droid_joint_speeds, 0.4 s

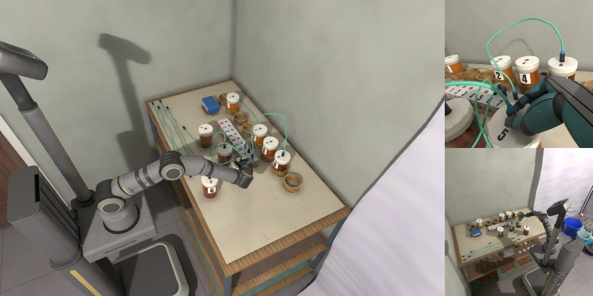R joints 9 60 -8 64 80 58 -45, 650 48 146, -10 79 -60, 99 9 -5, 1, tips 13 29 105, 14 48 105, 5 38 53. Torso joints 566. Base. Camera 178 -707 1187, 30 61 -73, 90 -43 0

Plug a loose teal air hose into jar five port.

[-0.03, 0.01, -0.02, -0.01, -0.04, -0.03, 0.04, 1.00, 0.000, 0.000, 0.000, 0.000, 0.000, 0.000, 0.000, 0.000, 0.000, 0.000, 0.000, 0.000, 0.000]
